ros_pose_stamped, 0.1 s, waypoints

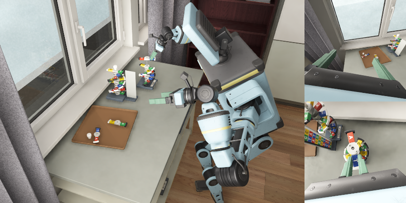R 405 -555 232, 49 -6 -87, -12 -99 0, 17. L 467 248 474, 84 -42 -33, -52 -78 -34, 110. Base. Camera 595 1131 1140, -9 -79 -61, -99 11 0
right_pose: {position: {x: 0.4047, y: -0.5546, z: 0.2317}, orientation: {x: 0.966, y: -0.060, z: 0.253, w: 0.017}}
right_gripper: {position: 0.0168}
left_pose: {position: {x: 0.4668, y: 0.2476, z: 0.4740}, orientation: {x: 0.746, y: -0.331, z: 0.577, w: 0.026}}
left_gripper: {position: 0.1100}
base: {forward: 0.0000, left: 0.0000, turn_left: 0.000}

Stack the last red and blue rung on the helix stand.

right_pose: {position: {x: 0.4048, y: -0.5544, z: 0.2166}, orientation: {x: 0.964, y: -0.068, z: 0.258, w: 0.017}}
right_gripper: {position: 0.0000}
left_pose: {position: {x: 0.4664, y: 0.2475, z: 0.4748}, orientation: {x: 0.746, y: -0.331, z: 0.577, w: 0.026}}
base: {forward: 0.0002, left: 0.0004, turn_left: 0.000}
